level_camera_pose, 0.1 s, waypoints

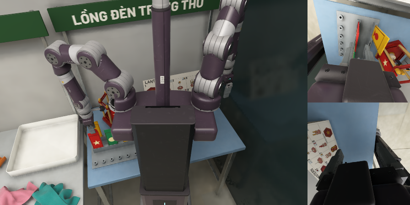R 332 761 884, 0 100 0, 34 0 -94, 94. L -398 938 779, 1 100 1, -23 0 97, 30. Base. Camera 1140, -3 69 72, 100 5 0
R583690471500600500534500406094 L400735445501600501477500597030 B500500500

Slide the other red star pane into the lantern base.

L399742444500600500476500597030
